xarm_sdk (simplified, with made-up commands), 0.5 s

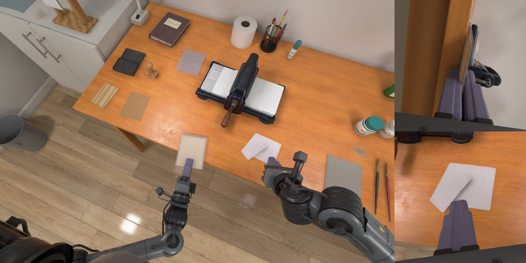R 431 -159 124, 62 17 -77, 26 -97 0, 0. L 347 110 3, 98 17 -7, 7 1 100, 6. Base. Head 22 69. Camera 212 21 754, 33 14 -93, 38 -93 0
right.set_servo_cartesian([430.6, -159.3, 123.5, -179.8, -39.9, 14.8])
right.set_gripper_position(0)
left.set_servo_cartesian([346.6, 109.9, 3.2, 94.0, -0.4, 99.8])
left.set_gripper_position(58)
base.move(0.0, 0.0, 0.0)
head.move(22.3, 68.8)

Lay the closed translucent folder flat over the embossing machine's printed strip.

right.set_gripper_position(4)
left.set_servo_cartesian([378.6, 120.4, 61.4, 93.6, 0.0, 98.1])
left.set_gripper_position(6)
base.move(0.0, 0.2, 0.0)
